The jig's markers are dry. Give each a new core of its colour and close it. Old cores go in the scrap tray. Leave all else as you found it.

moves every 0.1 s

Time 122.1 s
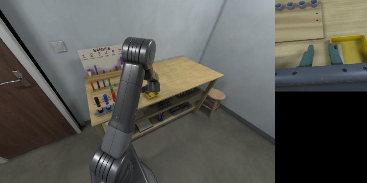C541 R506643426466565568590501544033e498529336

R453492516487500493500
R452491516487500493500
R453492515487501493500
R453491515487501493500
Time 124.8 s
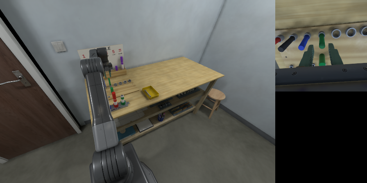C541 R428629453500600500590500544033e442558362

R503513498
R502515499
R501513499
R500508499
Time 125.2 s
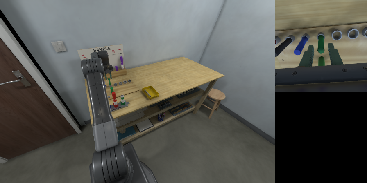C541 R429635453500600500590500544033e443559363

hold
hold
hold
R501499498501500500479
hold
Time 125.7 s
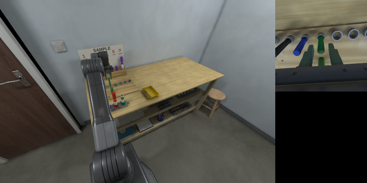C541 R429636453500600500590500544033e443559363

R500499499
hold
R500499499500500500496
hold
R500494499
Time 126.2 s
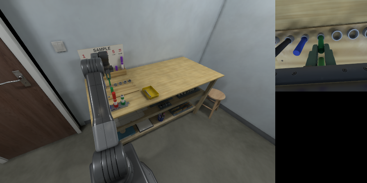C541 R429636453500600500590499544014e443559363

R500484499
R502476497
R505474492
R511475483
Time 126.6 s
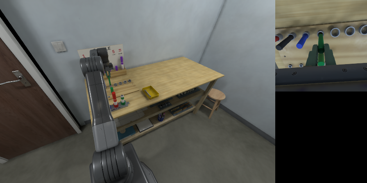C541 R430627452500600501590499544014e444555361

R520476472
R527477464
R530480460
R529482459
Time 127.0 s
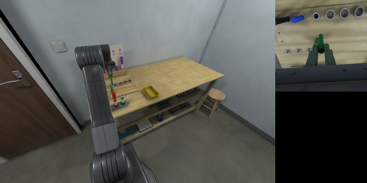C541 R440618438500600501590500544014e450538348

R530482459499500500500
R530483458
R529485457
R528487456
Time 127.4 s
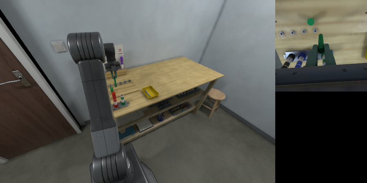C541 R453611421500600500590500544014e458524332

R527490455
R525493454
R523496454
R519498460
